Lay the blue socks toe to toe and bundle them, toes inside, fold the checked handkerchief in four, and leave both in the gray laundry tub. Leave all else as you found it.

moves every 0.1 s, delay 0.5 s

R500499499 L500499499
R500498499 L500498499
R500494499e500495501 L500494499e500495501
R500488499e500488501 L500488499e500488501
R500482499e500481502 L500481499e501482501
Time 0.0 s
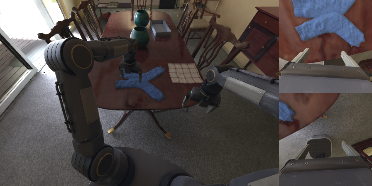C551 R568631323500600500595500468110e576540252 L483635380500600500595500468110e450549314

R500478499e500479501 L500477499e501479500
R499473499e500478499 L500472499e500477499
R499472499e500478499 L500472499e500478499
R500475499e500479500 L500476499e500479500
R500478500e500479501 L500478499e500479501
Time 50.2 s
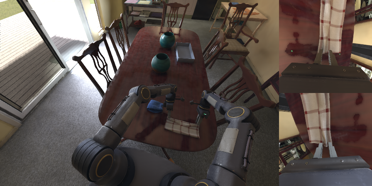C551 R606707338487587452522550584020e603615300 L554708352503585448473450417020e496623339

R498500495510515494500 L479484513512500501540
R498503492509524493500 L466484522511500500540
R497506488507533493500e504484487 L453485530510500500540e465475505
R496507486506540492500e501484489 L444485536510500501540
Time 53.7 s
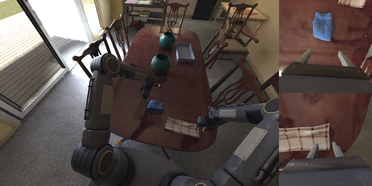C551 R603704324497600501597503474048e602576286 L513684375500600500474500403083e464576338

R493503499500500499500 L540529459
R495504500 L525527473
R496505501 L513525486
R498511502 L504522498
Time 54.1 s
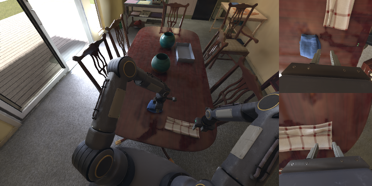C551 R599705323499600501597501474048e599575288 L534692355499600500474500403026e482578335

R500517504 L502521502
R502520505 L501518506
R502517506 L501513507
R502510508 L501506509
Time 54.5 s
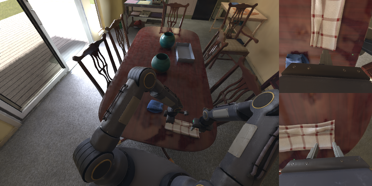C551 R597706323500600500597500474048e596576291 L550704338500600501474500403000e500585330

R502503510 L501502511500500500500
R503499513 L503500513
R503499516 L504499516
R504499517 L504499517
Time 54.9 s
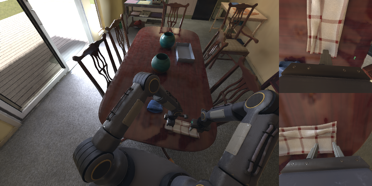C551 R597712325500600500597500474048e597581294 L551713338500600500474500403000e503593330

R504499516 L504499516
R503498513 L503499512
R502497509 L502497509
R501488506 L501490506
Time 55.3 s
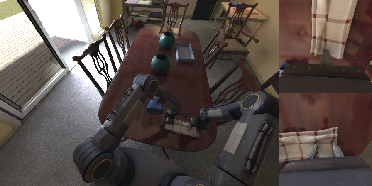C551 R598715329500600500597500474048e597585296 L552715343500600500474500403000e503596332

R500478504 L500481504500500500540
R499473502 L500474502500500500540
R499476500 L498472502500500500540
R500485498 L492474506500500500540
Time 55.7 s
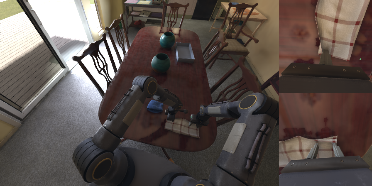C551 R600715336500600500597500474048e598588297 L554715349500600500474500403000e502600334

R501493497 L484476512500500500540
R501497495 L471477520500500500540
R502498493500501501500 L460478527500500500540
R503498491 L449477535500500500540
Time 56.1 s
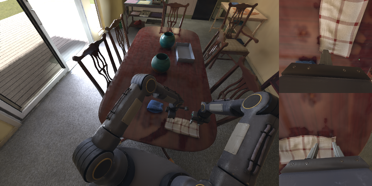C551 R601708338500600501597500474048e597583294 L555709352500600500474500403000e500596334

R503498490 L444478538500500500540
R503498489500500501500 L439479541500500500530
R504498489 L437480542
R504499489501501501500 L438481541
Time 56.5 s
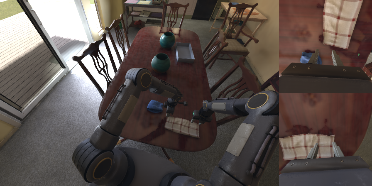C551 R601704337500600500597500474048e597580293 L549699356500600500474500403051e493589335

R503499490501501501500 L443483538
R503499490 L448485534e464503504
R502499492500500501500 L456488529e471505503
R501499494 L467492521
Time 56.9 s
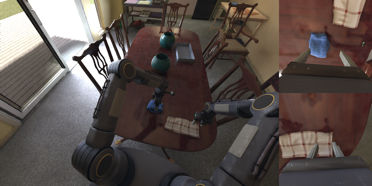C551 R603704333499600500596502473048e600579290 L528690371500600500474500403109e476582339

R501499496 L479495513
L490497506
hold
hold
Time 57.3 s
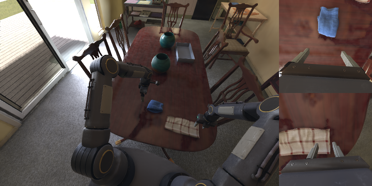C551 R604703329497600501596503472048e602578287 L504683387500600500474500403110e458580341

hold
R499505498
R499513498 L499499499
R500521497
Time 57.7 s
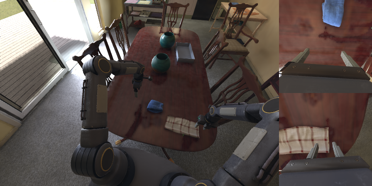C551 R605703328496600501596504473048e603578286 L494681394500600500474500403110e453581341

R500526496
R499525496
R499522496
R499512498
hold
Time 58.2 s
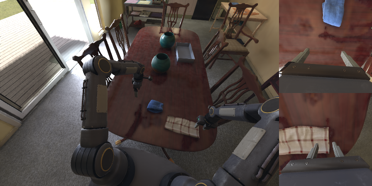C551 R605706327496600501596504473048e603579287 L494681394500600500474500403110e453581341

R499505499500500501491
hold
hold
R498505499
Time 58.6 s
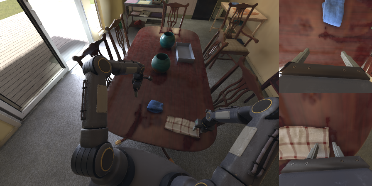C551 R605716326496600501596504473048e604586291 L494681394500600500474500403110e452581341

R498505499500500501492
R497505499
R495505499501501501490
R492505500
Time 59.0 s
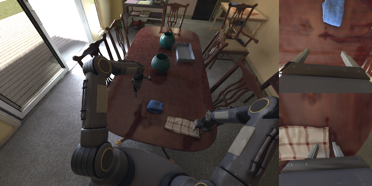C551 R605716326498600501596502472043e604587292 L494681394500600500474500403110e453581341

R492505500500500501491
R488505501
R490505501500500501494
R490505501500500501494
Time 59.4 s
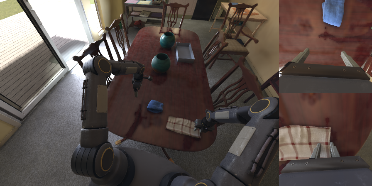C551 R605716326497600501596503473031e604587291 L494681394500600500474500403110e453581341

R493506500500500501500
R494506499
R495506499500500501500
R496506498500500501490
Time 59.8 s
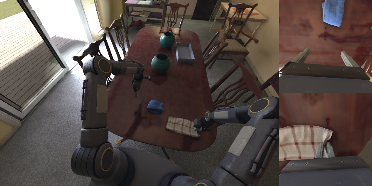C551 R603716327496600502596505472012e604587292 L494681394500600500474500403110e453581341

R496504498
R496501498500500500500
R494492499499500499500
R492479500499500497500e488483501
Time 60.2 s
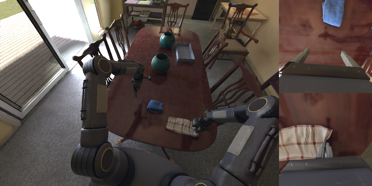C551 R601716328495600502596505472005e603587293 L494681394500600500474500403110e453581341

R491471502499500496500e485476499
R492473501499500496500
R495482501
R498491500
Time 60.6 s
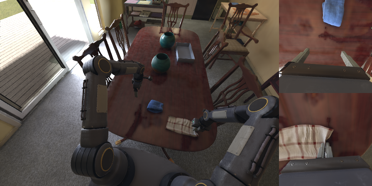C551 R600716328495600502596506472003e603586292 L494681394500600500474500403110e453581341

hold
hold
hold
R492492501
